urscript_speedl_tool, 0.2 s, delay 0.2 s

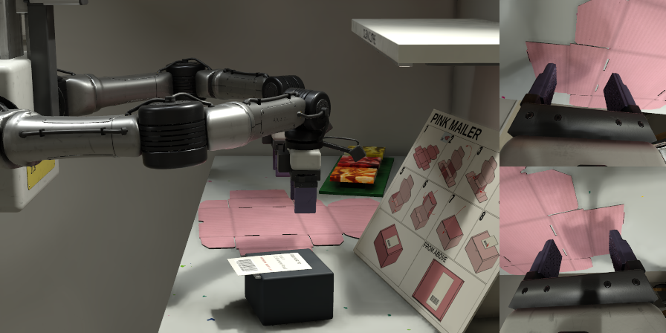R 98 407 1507, -1 100 4, 4 4 -100, 74. L 73 423 1842, 0 100 -4, 4 -4 -100, 74. Base. Camera 502, 0 22 98, 100 0 0

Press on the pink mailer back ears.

speedl(in_tool([0.081, -0.050, 0.150, 0.09, -0.03, -0.08]), a=5) # right
rq_move(54) # right
speedl(in_tool([0.086, 0.009, 0.120, -0.07, 0.04, -0.03]), a=5) # left
rq_move(54) # left
set_base([0.000, 0.000, 0.00])
